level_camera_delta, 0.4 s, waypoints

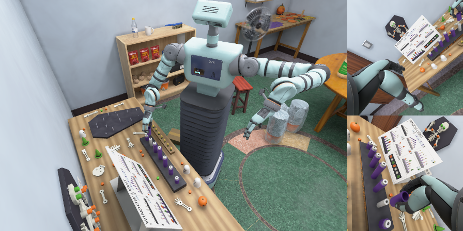R -161 794 809, -1 100 0, -40 0 -92, 21, tips 13 21 104, 20 55 106, 6 55 105. L 328 585 580, 0 100 0, 80 0 60, 81, tips 13 10 103, 18 -89 104, 3 -90 105. Base. Camera 957, -1 65 76, 100 2 0

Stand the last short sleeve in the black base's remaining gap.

R507524491500499499497t500502500i500498499m500498499 L500500500 B500500500
